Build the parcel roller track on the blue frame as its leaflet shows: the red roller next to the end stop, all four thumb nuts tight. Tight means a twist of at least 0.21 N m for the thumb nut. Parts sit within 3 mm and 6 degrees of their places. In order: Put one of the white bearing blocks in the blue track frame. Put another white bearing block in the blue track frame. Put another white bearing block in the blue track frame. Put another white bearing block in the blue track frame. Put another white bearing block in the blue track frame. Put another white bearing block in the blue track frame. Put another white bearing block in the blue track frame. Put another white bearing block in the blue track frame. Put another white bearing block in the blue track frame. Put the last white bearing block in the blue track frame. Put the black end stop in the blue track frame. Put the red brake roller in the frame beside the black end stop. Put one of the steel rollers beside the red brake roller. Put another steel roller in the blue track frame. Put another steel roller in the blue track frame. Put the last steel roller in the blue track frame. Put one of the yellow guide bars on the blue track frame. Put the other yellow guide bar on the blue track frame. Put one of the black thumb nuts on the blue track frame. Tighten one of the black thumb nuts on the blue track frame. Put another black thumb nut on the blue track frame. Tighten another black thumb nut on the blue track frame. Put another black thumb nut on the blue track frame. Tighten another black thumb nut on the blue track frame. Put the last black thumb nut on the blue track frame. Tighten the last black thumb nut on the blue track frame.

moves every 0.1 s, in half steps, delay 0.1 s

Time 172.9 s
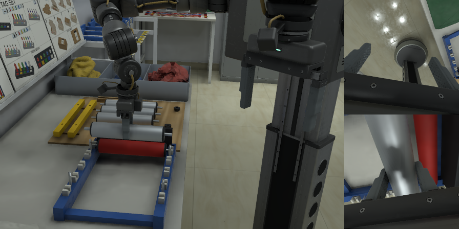C523 R468637535500600500509500600049e446544585 L543562402500600500432500573110e603480416

hold
hold
R502520500
R502546500
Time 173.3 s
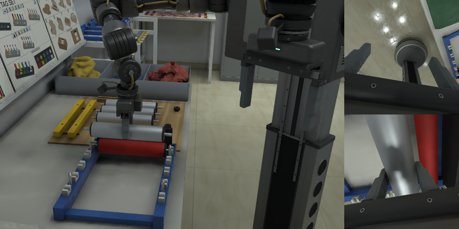C523 R468637535500600500509500600049e446544585 L543562402500600500432500573110e603480416

R502570502
R500576500
R500564500
R500544500
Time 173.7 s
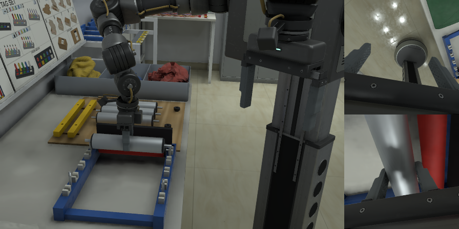C523 R468649534500600500509500600049e448552584 L543562402500600500432500573110e603480416

R500526500
R502516502
R502510502
R500510502
